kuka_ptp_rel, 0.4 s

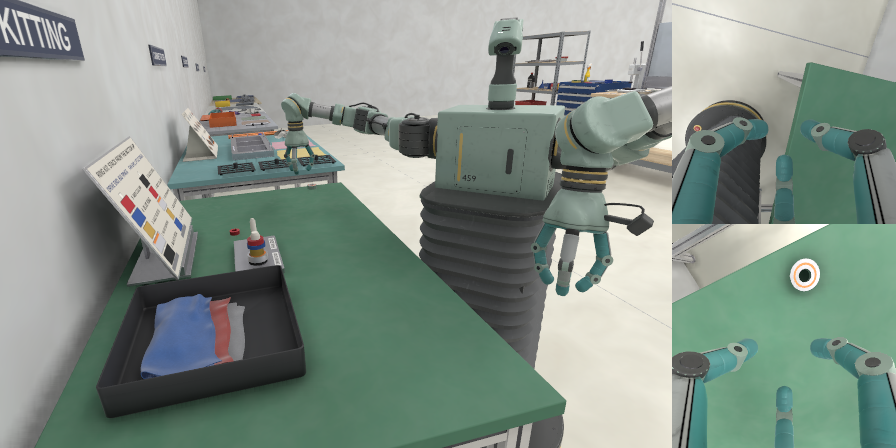R joints 89 132 -77 71 -139 128 -13, -80 -761 107, 1 0 -100, 9 100 0, 59, tips 0 -37 147, 32 19 147, -32 19 146. L joints 130 42 -127 116 -98 79 42, 467 220 140, 17 0 -99, 99 0 17, 38, tips 0 27 146, 23 -13 146, -23 -13 146. Torso joints 313. Base. Camera 1137 245 481, -77 -53 -37, -55 83 -5

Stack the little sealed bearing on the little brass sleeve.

R: PTP_REL {A1 1.11, A2 1.94, A3 -1.70, A4 -6.23, A5 0.34, A6 -3.29, A7 -0.69}
R: GRIP(59.7)
L: PTP_REL {A1 -0.01, A2 -0.02, A3 0.00, A4 -0.05, A5 0.02, A6 0.01, A7 -0.04}
L: GRIP(37.5)
